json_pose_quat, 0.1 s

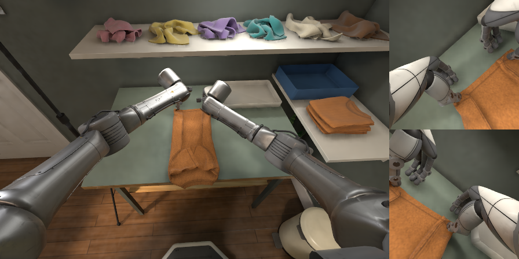R 828 -113 831, 16 2 -99, 98 10 16, 30, tips 15 27 134, 25 74 136, 7 74 135, -11 74 131. L 830 38 833, -8 1 -100, -99 11 8, 30, tips 15 -28 134, 25 -74 135, 6 -74 135, -12 -74 132. Base. Camera 135 -5 1443, 64 -4 -76, -6 -100 0
{"right": {"position": [0.828, -0.113, 0.831], "rotation": [0.054, 0.670, 0.738, 0.060], "gripper": 0.030, "thumb": [0.015, 0.027, 0.134], "index": [0.025, 0.074, 0.136], "middle": [0.007, 0.074, 0.135], "ring": [-0.011, 0.074, 0.131]}, "left": {"position": [0.830, 0.038, 0.833], "rotation": [0.025, 0.666, -0.745, -0.031], "gripper": 0.030, "thumb": [0.015, -0.028, 0.134], "index": [0.025, -0.074, 0.135], "middle": [0.006, -0.074, 0.135], "ring": [-0.012, -0.074, 0.132]}, "base": [0.000, 0.000, 0.000]}

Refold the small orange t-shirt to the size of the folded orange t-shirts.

{"right": {"position": [0.832, -0.112, 0.837], "rotation": [0.062, 0.669, 0.737, 0.069], "thumb": [0.015, 0.026, 0.134], "index": [0.025, 0.074, 0.135], "middle": [0.006, 0.075, 0.135]}, "left": {"position": [0.834, 0.039, 0.838], "rotation": [0.018, 0.666, -0.745, -0.021], "thumb": [0.015, -0.027, 0.134], "middle": [0.006, -0.075, 0.135], "ring": [-0.012, -0.074, 0.131]}}
